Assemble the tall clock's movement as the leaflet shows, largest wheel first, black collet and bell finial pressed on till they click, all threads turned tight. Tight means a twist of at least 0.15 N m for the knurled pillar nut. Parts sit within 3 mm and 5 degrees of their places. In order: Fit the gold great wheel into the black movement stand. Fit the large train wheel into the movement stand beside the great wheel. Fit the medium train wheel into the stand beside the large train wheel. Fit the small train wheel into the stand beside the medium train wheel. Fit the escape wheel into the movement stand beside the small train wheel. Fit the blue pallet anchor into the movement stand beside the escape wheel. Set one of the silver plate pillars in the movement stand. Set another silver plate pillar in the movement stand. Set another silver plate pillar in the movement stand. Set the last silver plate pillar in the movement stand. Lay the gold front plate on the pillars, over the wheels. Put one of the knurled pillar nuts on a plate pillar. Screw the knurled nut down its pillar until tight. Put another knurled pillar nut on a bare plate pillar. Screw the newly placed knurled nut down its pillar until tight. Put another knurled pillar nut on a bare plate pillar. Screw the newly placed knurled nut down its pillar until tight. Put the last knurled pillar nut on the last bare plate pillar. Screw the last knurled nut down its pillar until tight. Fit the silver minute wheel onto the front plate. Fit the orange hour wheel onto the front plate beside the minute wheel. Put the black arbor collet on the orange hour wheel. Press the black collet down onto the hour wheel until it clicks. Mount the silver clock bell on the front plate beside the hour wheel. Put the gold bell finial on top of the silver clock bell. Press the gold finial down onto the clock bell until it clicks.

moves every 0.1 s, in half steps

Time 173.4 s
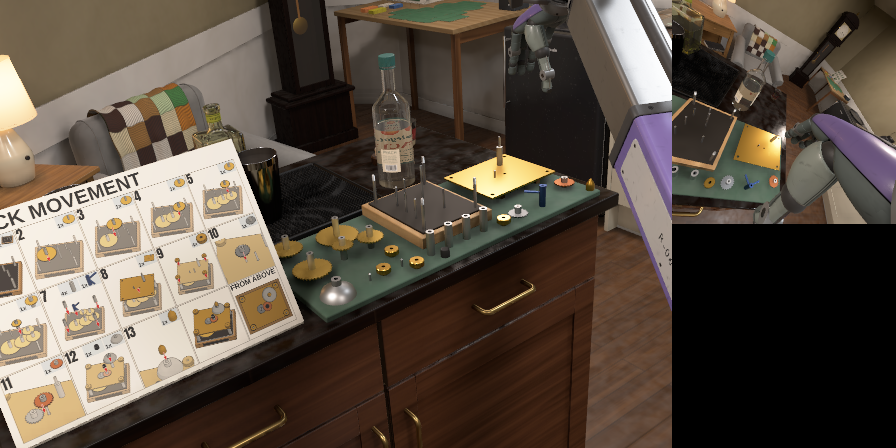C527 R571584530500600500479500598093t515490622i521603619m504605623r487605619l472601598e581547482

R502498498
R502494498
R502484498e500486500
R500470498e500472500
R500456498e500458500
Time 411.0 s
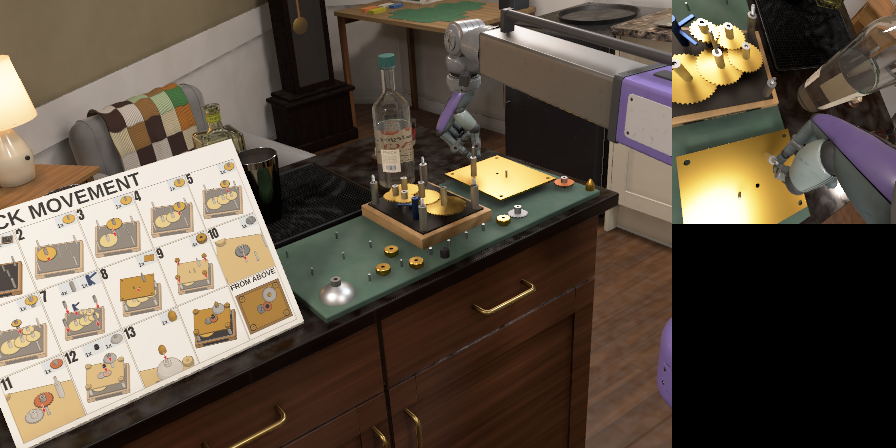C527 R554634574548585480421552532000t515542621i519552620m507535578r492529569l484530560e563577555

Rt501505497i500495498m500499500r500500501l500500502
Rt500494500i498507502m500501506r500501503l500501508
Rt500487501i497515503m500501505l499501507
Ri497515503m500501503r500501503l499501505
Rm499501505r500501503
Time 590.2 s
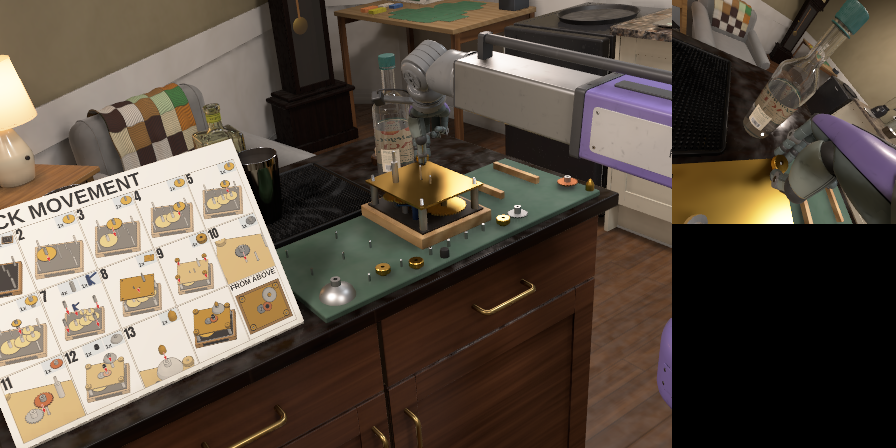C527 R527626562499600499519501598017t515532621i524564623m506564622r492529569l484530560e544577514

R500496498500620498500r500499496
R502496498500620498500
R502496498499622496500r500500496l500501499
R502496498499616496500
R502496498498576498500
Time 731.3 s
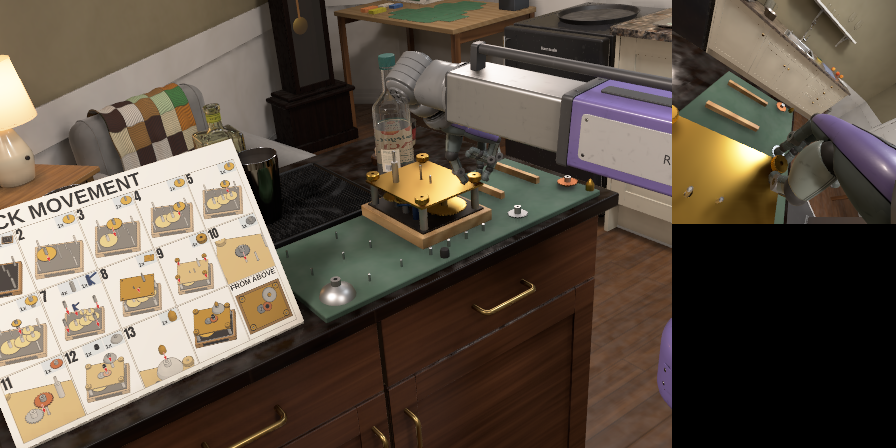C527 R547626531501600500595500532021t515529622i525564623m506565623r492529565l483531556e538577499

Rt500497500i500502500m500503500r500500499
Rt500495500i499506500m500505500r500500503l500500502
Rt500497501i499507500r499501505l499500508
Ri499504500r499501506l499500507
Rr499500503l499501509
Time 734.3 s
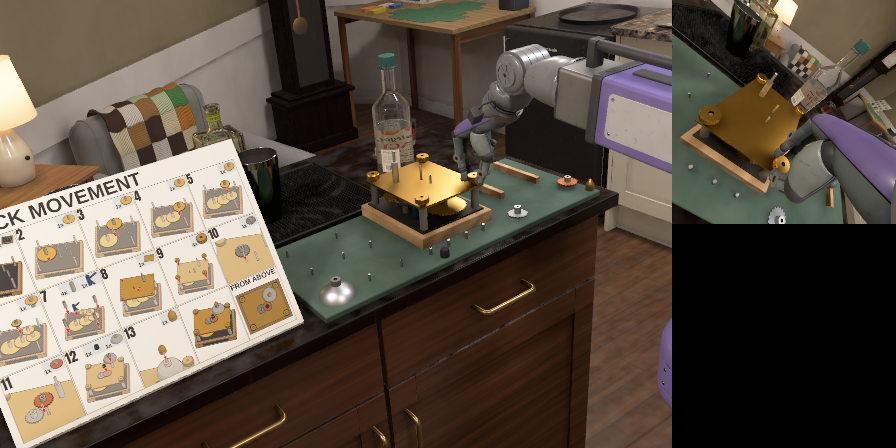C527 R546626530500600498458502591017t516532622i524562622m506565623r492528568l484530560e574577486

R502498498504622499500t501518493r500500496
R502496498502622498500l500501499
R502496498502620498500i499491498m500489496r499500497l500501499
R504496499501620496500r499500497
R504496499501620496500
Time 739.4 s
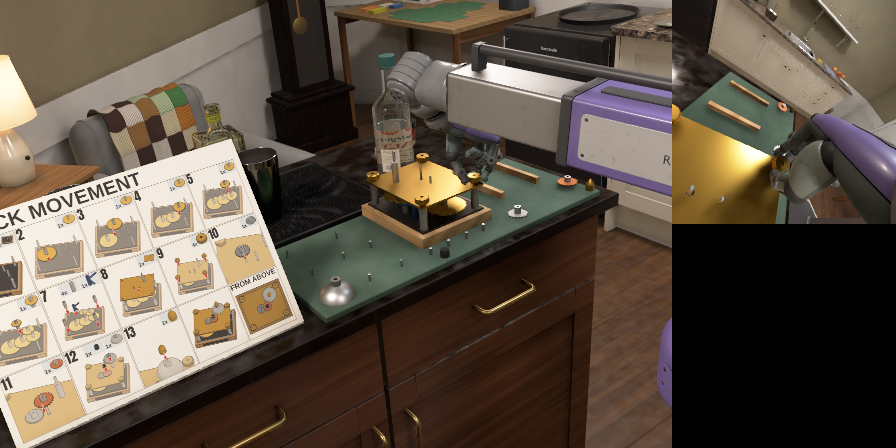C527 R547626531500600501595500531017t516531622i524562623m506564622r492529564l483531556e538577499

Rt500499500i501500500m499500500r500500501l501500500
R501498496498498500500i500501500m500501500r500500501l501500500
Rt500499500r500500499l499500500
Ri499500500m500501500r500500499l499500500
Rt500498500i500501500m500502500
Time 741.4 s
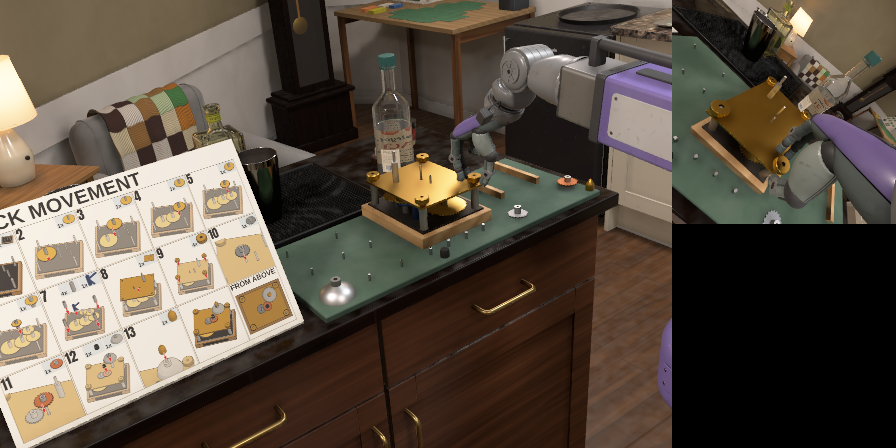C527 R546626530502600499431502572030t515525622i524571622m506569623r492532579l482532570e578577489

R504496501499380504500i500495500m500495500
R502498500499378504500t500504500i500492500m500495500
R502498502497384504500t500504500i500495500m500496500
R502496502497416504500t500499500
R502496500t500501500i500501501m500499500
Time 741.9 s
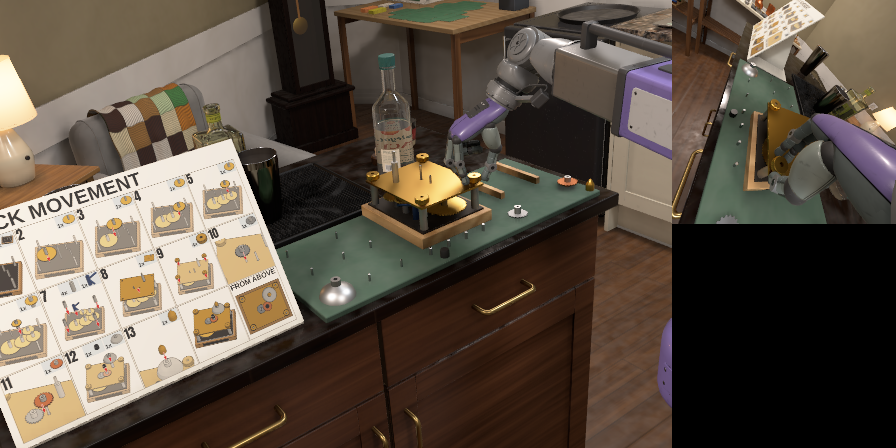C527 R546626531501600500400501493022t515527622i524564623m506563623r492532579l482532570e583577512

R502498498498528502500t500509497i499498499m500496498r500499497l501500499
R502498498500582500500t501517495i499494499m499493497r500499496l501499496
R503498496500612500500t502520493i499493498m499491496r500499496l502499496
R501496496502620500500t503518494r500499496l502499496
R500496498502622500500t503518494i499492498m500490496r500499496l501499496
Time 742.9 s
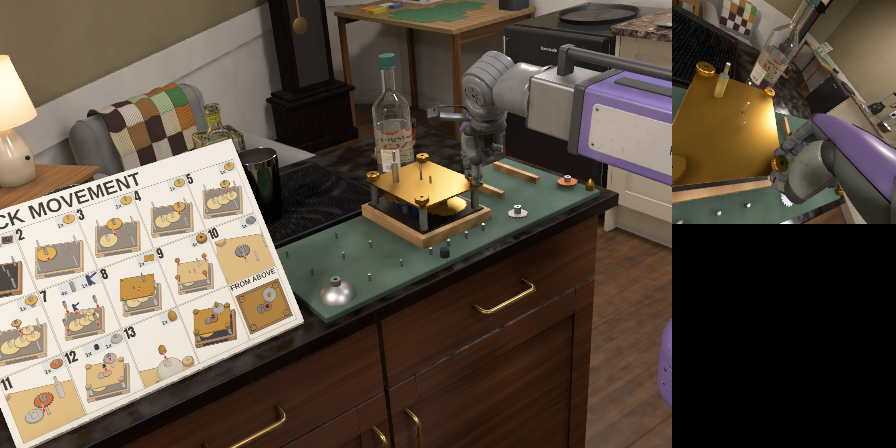C527 R547626531500600499515501599017t515531621i524563623m506563623r492529568l484530559e564578483

R500496498502622498500r500499496l500500498
R500496498500622498500
R500496498500620498500
R498496500500618498500i498491498r500501497l500501500
R500496500501584496500
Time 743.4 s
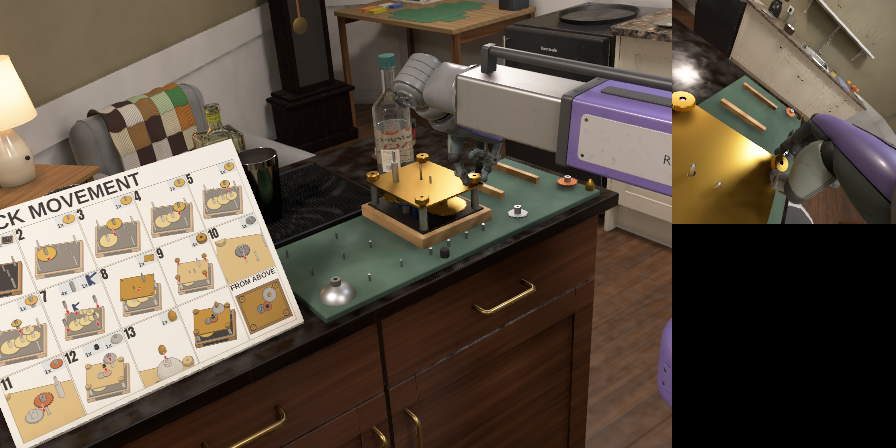C527 R547626531500600501592500539017t515532621i524564623m507563623r492528565l483531556e541577495

R500496500498540498500t502514495i498492498m499490496r500500498
R500496498498508500500t501506498i500497499m500496498r500499500
R500496498498498500500t501500500i501500500m501500500r500499501l500499500
Rt500499500i501500500r500500501
R502498498500498500500t500499500i499500500m500500499
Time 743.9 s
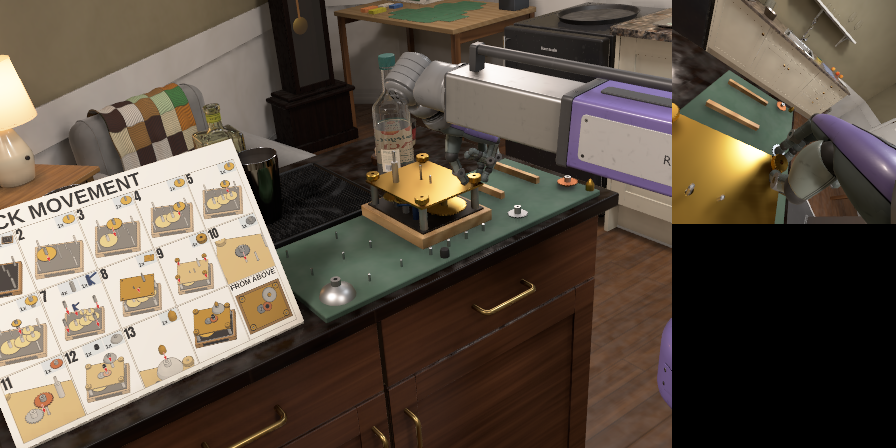C527 R546626530501600500595500532020t516530622i525566623m507565624r492528565l483530556e538577499

Rt500499500i499500500m499500500
R502498500t500497500i500502500m499501500
Rt500496500i500504500m500504500
Rm500504499
Ri500501500r500500501l500500501
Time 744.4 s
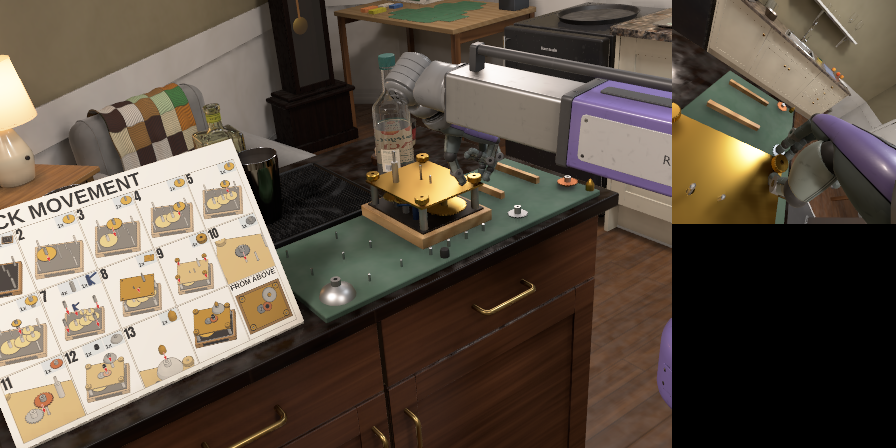C527 R546626531501600500595500532028t515526622i524570623m506569623r492528566l483530556e538577499

R502498498500490500500t500499500r499501505l500500502
R502498498500450500500r499501505l500501507
R502498498500408502500i500501500r499502508l500501507
R505498497500384502500r500502507l500501507
R505496497500380500500
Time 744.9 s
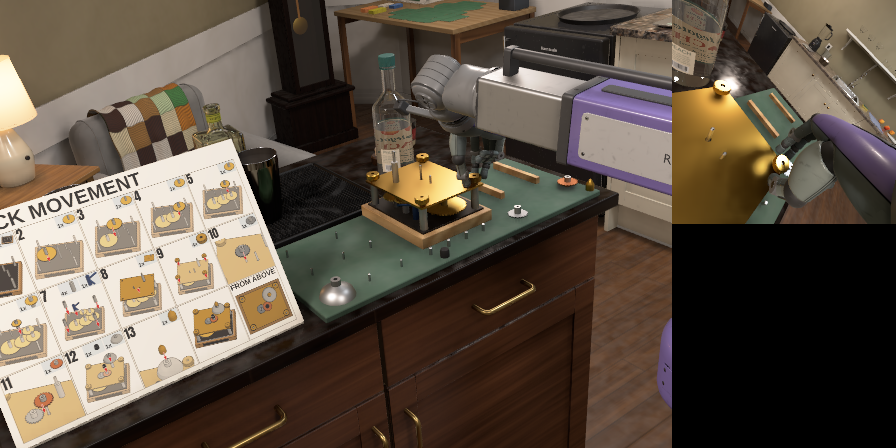C527 R546626531501600499557501582029t515526622i524570623m506570622r492530576l483531565e547578489

R504496499502380500500r500501503l499501506
R502496498502382502500
R502498498501382504500l500501504
R502496498499380504500l500501502
R504496501500380502500
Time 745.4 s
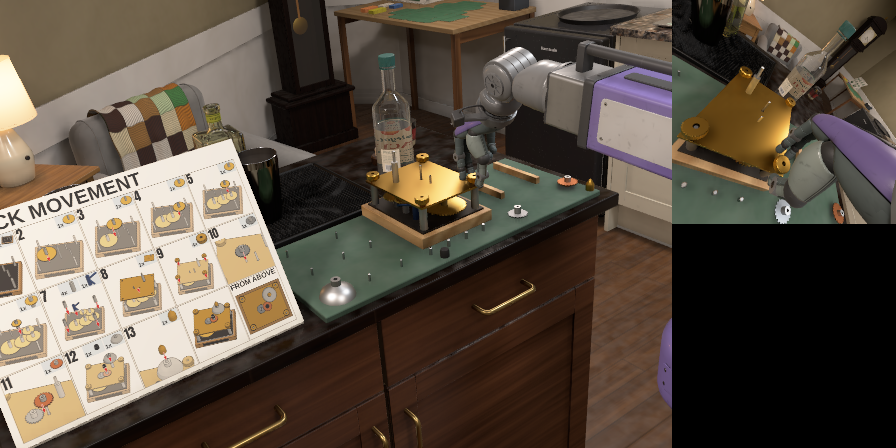C527 R546626530502600498459502591029t515526622i524570623m506570622r491531578l482532570e572578485

R504496501501380504500t500501501i500497500m500499501
R504498501499380504500t500504500i500494500m500496500
R504496501499380504500t500505500i500494500m500495500
R502496500497378504500t500505500i500495500m500495500
R502496500497390504500t500501500m500499500
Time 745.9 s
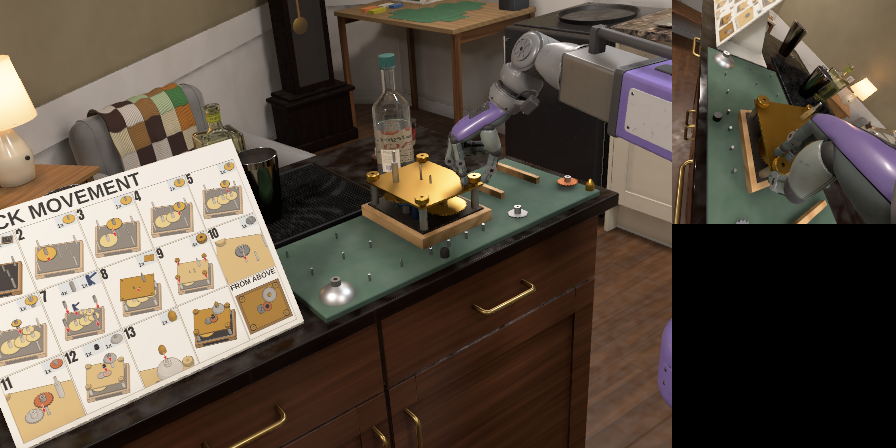C527 R547626530502600500401502512020t516529622i524563623m506565623r491531578l482532570e583577505

R502496502497430504500t500508497i499496499m500498499r500500498l501500499
R502496500498482502500t501515494i498493498m500494497r500499496l501499496
R502498498500546502500t500520493i498491498m500493497l502499496
R500498498500592500500t500518493r500499496l502499496
R500498498500616500500t500518493i499490497m499493497r500499496l502500496
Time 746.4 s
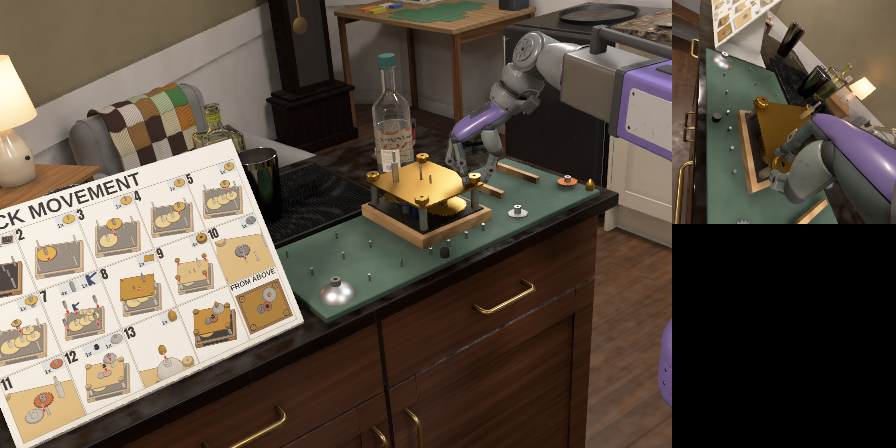C527 R547626530501600499405501532017t516531621i523561623m506564622r492530574l483531565e584578505

R500498500502620500500i499491498m499492497r500499496l501499496
R502496500502622500500r500499496l501499496
R502496500502620498500r500499496l500499496
R502498500502620498500t501517494m500491497r500499496
R502496498502620498500r500499496l500500498
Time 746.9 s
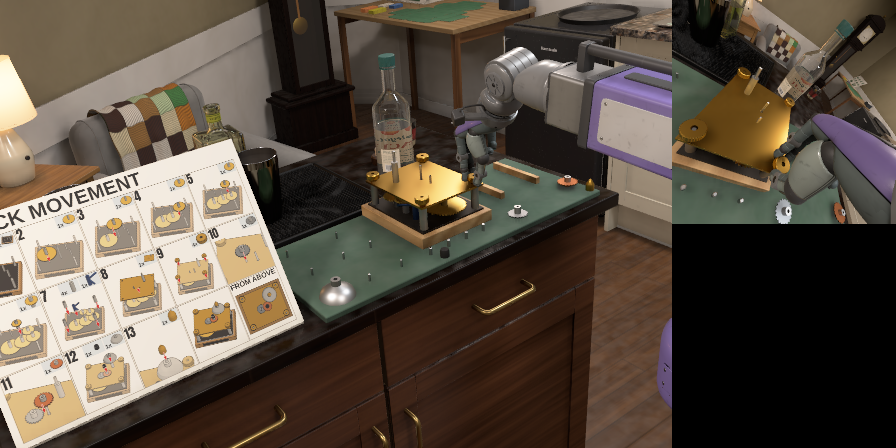C527 R546626531500600498480501598016t515531621i524561623m506564622r492528568l483530559e572578485

R504496499502622498500t502517494r500500496
R504498499503622496500
R502498498501622496500t502515495r500500497l500501499
R503496496501622496500t501514495i498492498m500492497r500500497
R503496496500622498500t501513496i498493498
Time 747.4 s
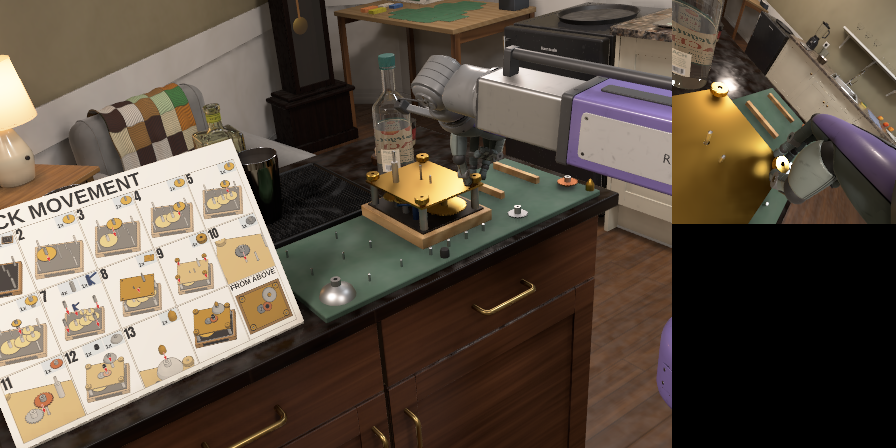C527 R546626531499600500575500566017t516531621i524561623m506564622r492528565l483531557e548578489

R503496496498610498500r500501497
R503496496498570498500
Rt500509497i499495499m500495498r500500499
Rt500503499i500499499m500498499r500500501
R501498494498496500500t500499500i500501500m500501500
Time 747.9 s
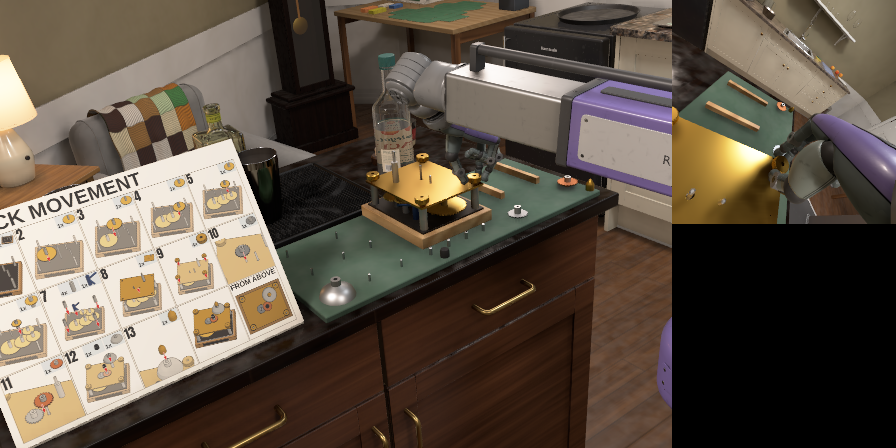C527 R546626531500600500595500531019t517531622i524563623m507565622r492529565l483531557e538577499

hold
R503498496t500499500m500501500
Rt500499500i499500500
Rt500497500i499502500m500503500
Rt499495500i499506500m500504500r499500503l500500502
Rt499496500i500506499r499501506l500500508
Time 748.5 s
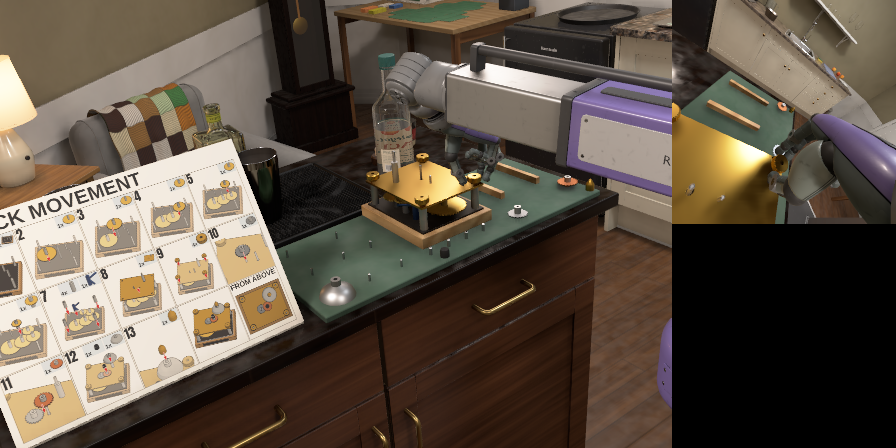C527 R546626531500600500595500533026t516527622i523567623m507569623r492529566l483531557e538578499

Rt499498500i500504500m500501500l500500505
R502498498500480500500i500501500l500501508
R502498498500436500500t499500500i500499500r500501503l500501505
R502498498500400500500r500501503l500501505
R504496499500384500500r500501503
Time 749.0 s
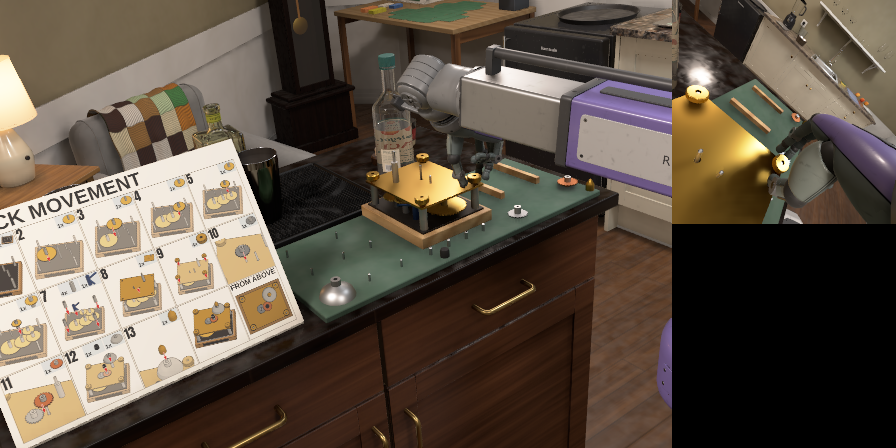C527 R546626531501600499576500565030t515525622i524570623m507570623r492531574l482531566e544578491

R504496499500380502500r500501503
R503498496500378502500l500501502
R503498496502378502500r500500502l500501502
R502496498502380502500
R504496501501382504500l500500502
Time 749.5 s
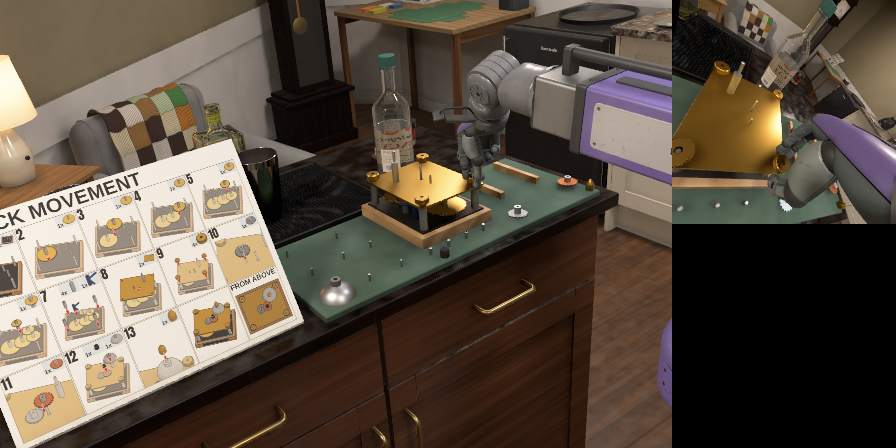C527 R547626530502600499483502598030t515525622i524570623m506570623r492531578l482532569e569578484

R502496500499382504500
R504496501499382504500t500503500i500498500m500497500
R502496500499380504500t500505500i500497500m500496500
R502496500499380504500i500496500m500495500
R502496502497378504500t500504500i500496500m500495500
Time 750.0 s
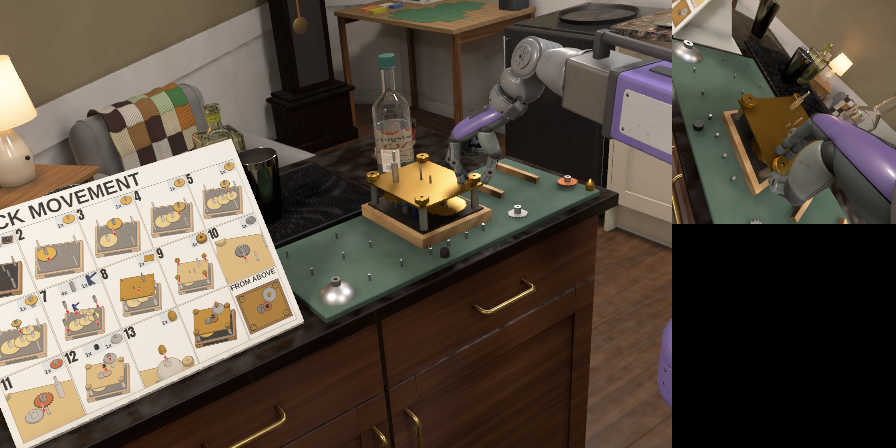C527 R546626530502600500407502536023t515529622i524567623m507566623r492531579l482532571e583577501

R502496502497400504500t500499500i500496500
R502496502497444504500t500502499i500499500m500499500
R502498498498500502500t500510497i500498499m500497498r500499497l501500498
R502498498500560500500t501518494i499495498m499494497r500499496l501499496
R503498496500602500500t501515495i499496499r500499496l502499496
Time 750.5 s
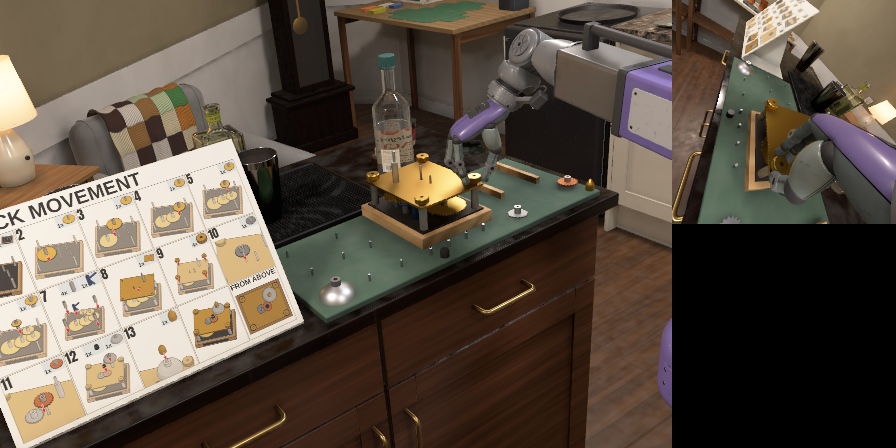C527 R547626531501600500400501509018t515530622i524563622m506563622r492531576l482532568e584578509

R501498496500618500500t502516495i499495499m499494498r500499496l502499496
R500496498502622500500t503516494i499494498m500492497r500499496l502500496
R500496498502622500500t503517494i499493498r500499496l501499496
R500496498504620499500i499492498m500491496r500499496l501499496
R498496498504622499500r500499496l500499496
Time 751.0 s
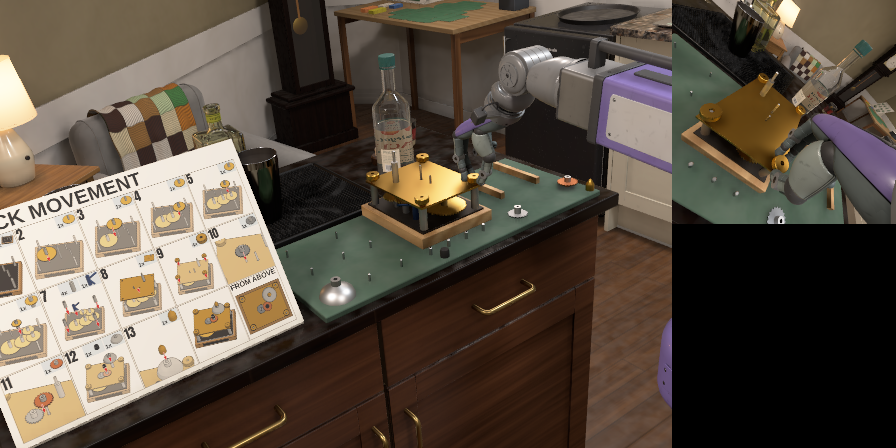C527 R547626531500600498456502590017t515532621i523564622m506563622r492529571l484530562e575578487

R498496498502622498500r500499496
R500496500502622498500r500499496
R500496500502622498500m500490496r500499496l500501499
R500496500502620498500
R500496500500620498500
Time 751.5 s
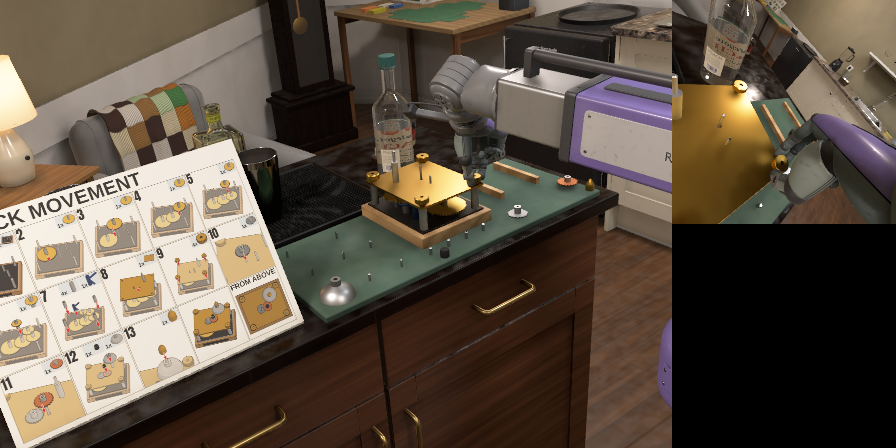C527 R547626531499600499556501583017t515532621i524564622m506564622r492528566l483530558e551578487

R500496498500620498500
R500496498501600496500r500501498l501500499
R500496498499556496500
Rt501509497i499495499m500495498r500500499
R502496498t500501500i500499500m500499500r500499501l500500501
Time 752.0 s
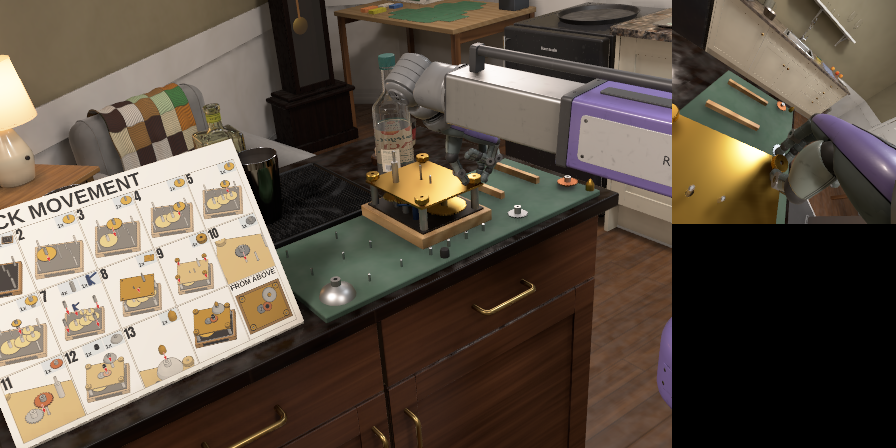C527 R546626531501600500595499531017t515532621i524564622m506564622r492528565l484531556e538578499

R502496498500498500500t500499500i500501500m500501500
hold
Rt500499500i500501500
Rm500501500
Rt500497500i500502500m500503500
hold
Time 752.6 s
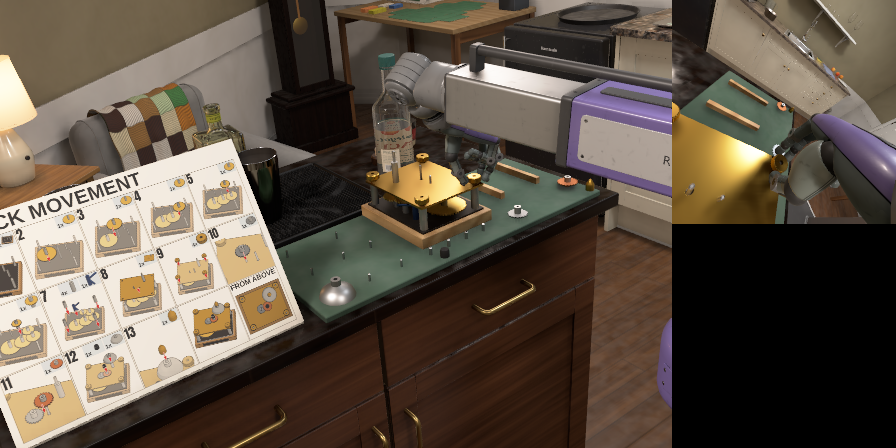C527 R546626530501600500595499532024t515528622i524567623m506568623r493527566l483531557e538578499

R502498498500494500500l500500501
R502498500500458502500t500498500i500502500m500501500r500500503l500500506
R502498500500416502500i500501500m500501500r499502508l499500505
R505498497500388500500t500498500i500501500m500501500r499502506l499501509
R505498497500380500500r499501504
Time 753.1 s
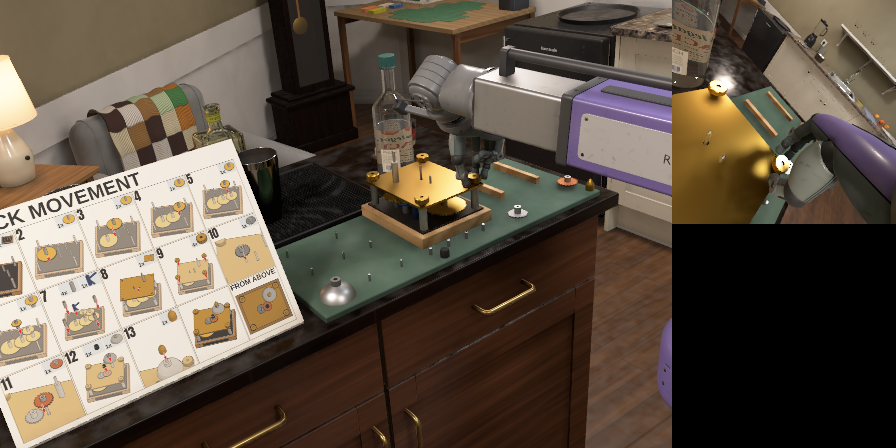C527 R546626531501600499561500579029t515526621i524569623m506569623r492529573l482531565e546578490

R505498497500380502500i500501500r500501503l500501503
R502496498502380502500r500501502l500501502
R502496498502380502500r500501502l500501502
R502496498502380502500r500501502l500501504
R504496501501382504500r500501502l500501502
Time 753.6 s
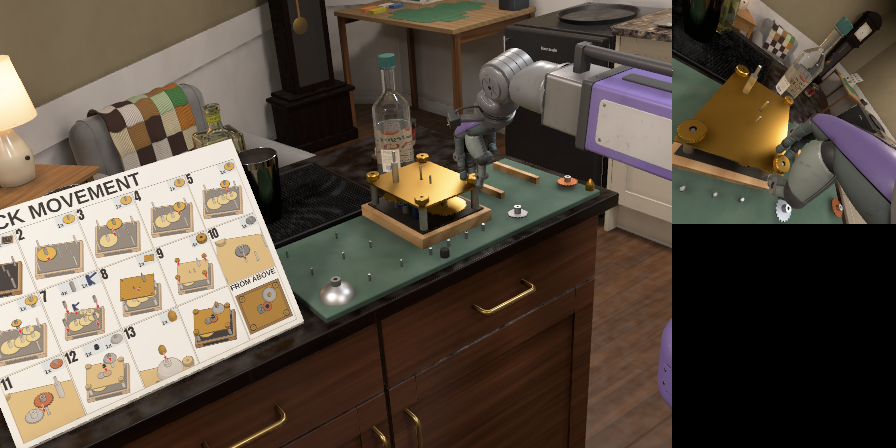C527 R546626530502600499463502593030t515525621i524570623m506569622r492530577l482532569e570578484

R504496501499380504500i500501500l500500502
R504498501499380504500t500504500i500497500m500496500
R504496501499380504500i500497500
R502496500499380504500m500496500
R502496502497384504500t500503500i500497500m500496500
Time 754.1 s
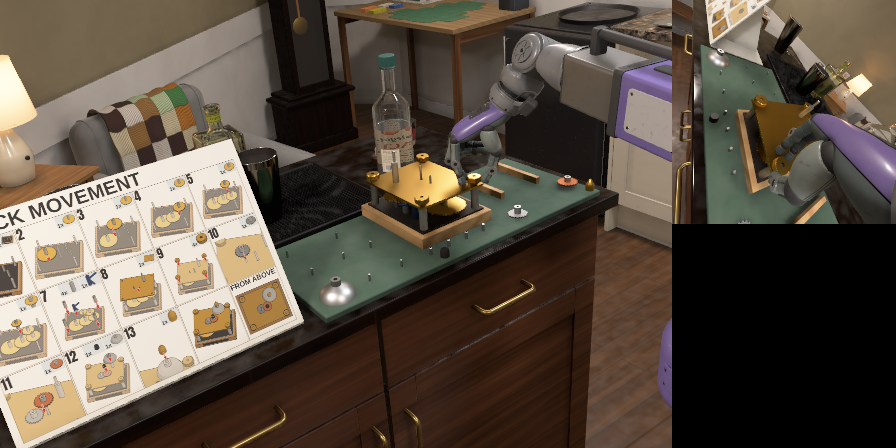C527 R546626530502600501401501516023t515528622i524567623m506565622r492531578l482532570e583578503

R502498502497422504500t500499500
R502498500498470502500i500497500m500501500
R502498498498534500500t499501500i500499500m500501500
R502498498498584500500t500509498i499499500m500497499r500500498l501500499
R503498496500612500500t501516496i499495499m499492498r500499496l501499497
